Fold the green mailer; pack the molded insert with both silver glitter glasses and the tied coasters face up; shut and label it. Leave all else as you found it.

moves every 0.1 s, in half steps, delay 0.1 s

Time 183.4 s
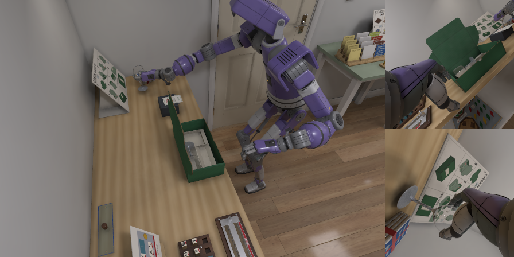C546 R404718594435514575424500435065t515507624i524586625m506588625r490542557e517686603 L557716416458591502591542496065t515493624i521413625m504413626r487412622e656702454

R506422493490500497500
R506416491488500497500
R509412490488500497500
R512420487486502496500
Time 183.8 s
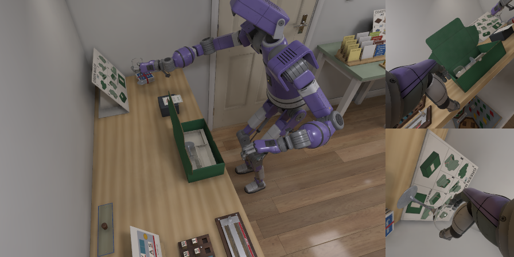C546 R405704592435520574424497435065t515507624i524586625m506588625r490542556e517680610 L557716416458591502591542496065t515493624i521413625m504413626r487412622e656702454

R522440481481504495500
R533468470477508492500
R541492461472510488500e498494501
R549510455467512485500e499500498
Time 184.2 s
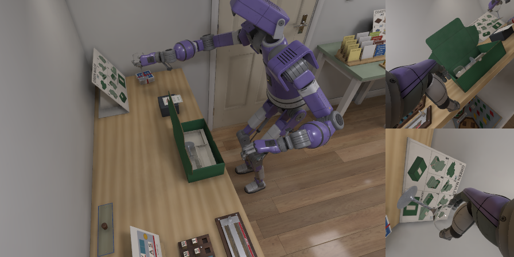C546 R411692587440534572422492438065t515507624i524586625m506588625r490542556e517676614 L558716416458591502591542496065t515493624i521413625m504413626r487412622e656702454

R553516456465514484500
R556516459465514484500
R561512475467512485500
R569508491467510485500t500527497r499501499
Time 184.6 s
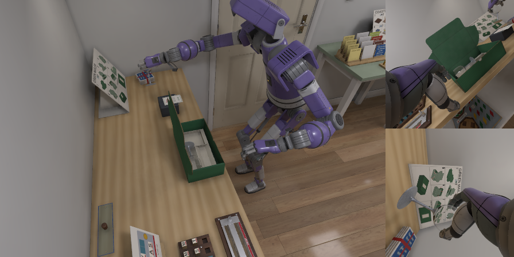C546 R422695578451558565416486448065t515507624i524586625m506588625r490542556e517677613 L557716416458591502591542496065t515493624i521413625m504413626r487412622e656702454

R578502511465510482500
R585498523464508480500
R587496530466508481500e542484569
R587498532465508482500
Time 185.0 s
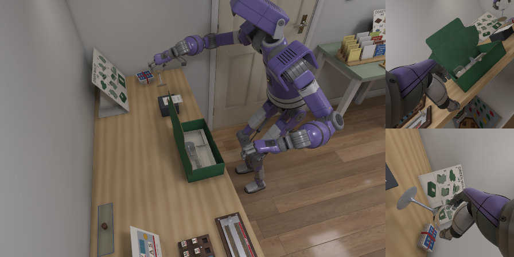C546 R437696579461575553411485456065t515507624i524586625m506588625r489543555e523678622 L557716416458591502591542496065t515493624i521413625m504413626r487412622e656702454

R585498529466508481500
R582498520468508481500
R570502494471508484500
R558506462477506486500
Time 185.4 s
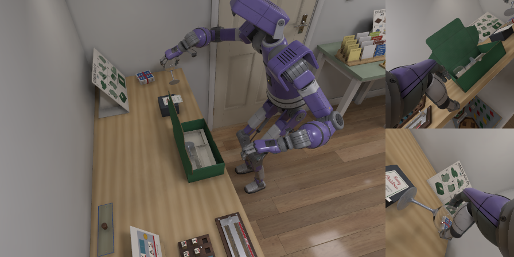C546 R458697584475591533407487465065t514507624i524586625m506588625r489543555e533673636 L558716416458591502591542496065t515493624i521413625m504413626r487412622e656702454

R546510428482504489500
R534512405488504491500
R528514394490504491500e451538427
R529514392489502493500
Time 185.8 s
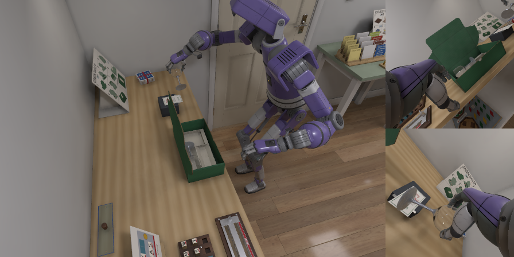C546 R467699567483596522405490469065t514507624i524586625m506588625r489543555e530678631 L558716416458591502591542496065t515493624i521413625m504413626r487412622e656702454

R531514392489502493500
R531514392489502493500
R528514396491502494500
R528514394489500493500
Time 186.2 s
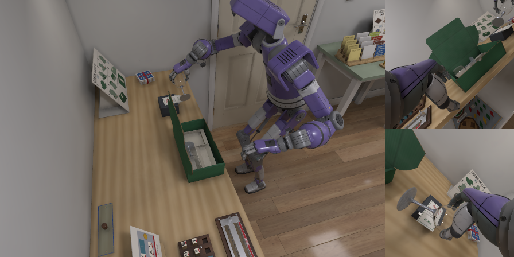C546 R474702545488598515404493471065t514507624i524586625m506588625r489543555e522685614 L558716416458591501591542496065t515493624i521413625m504413626r487412622e656702454

R530514394489500493500e480518414
R530514394489502493500e484514413
R530512394489502493500e489514410
R531514392489502493500e497514410
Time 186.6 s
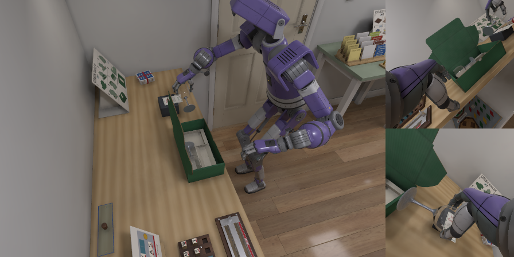C546 R480705522494599508404496473065t514507624i524586625m506588625r489543555e517690595 L558716416458591501591542496065t515493624i521413625m504413626r487412622e656702454

R530512396489502495500e502512414
R530512396489500495500e504506414
R530516394489500493500e495486424
R527512400489502493500e488466435
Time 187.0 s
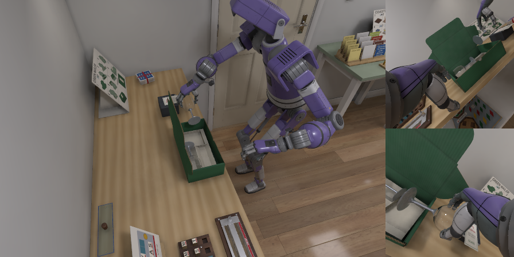C546 R486708499498600501403499474065t514507624i524586625m506588625r489543555e517692576 L558716416458591502591542496065t515493624i521413625m504413626r487412622e656702454

R517506436t503527497e489472462
R506502477496500499500
hold
hold
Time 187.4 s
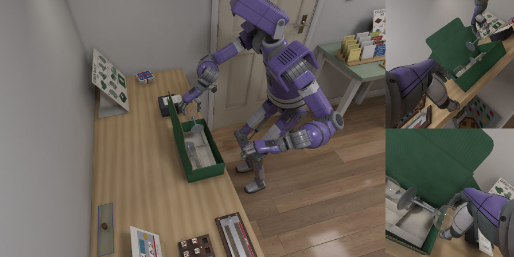C546 R490710488501600497403500475065t515507624i524586625m506588625r489543555e515687567 L558716416458591502591542496065t515493624i521413625m504413626r487412622e656702454

hold
hold
B500501500
B499505500
B498512500
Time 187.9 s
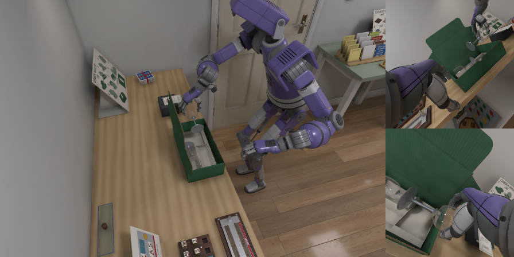C546 R489710488501600497403500475065t515507624i524586625m506588625r489543555e515687567 L558716416458591502591542496065t515493624i521413625m504413626r487412622e656702454

B497519500
B497524499
B496529499
B495532499
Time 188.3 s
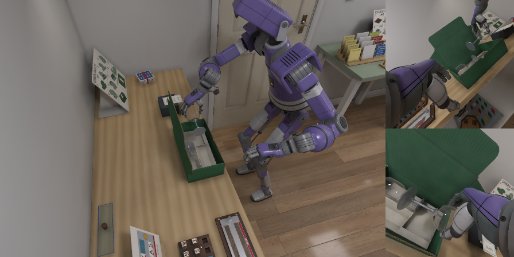C546 R492710482501600497403500475065t515507624i524586625m506588625r489543555e518687561 L560716410458591501591542496065t515493624i521413625m504413626r487412622e659702447

B495535499
B495535499
B495535500
B495535500
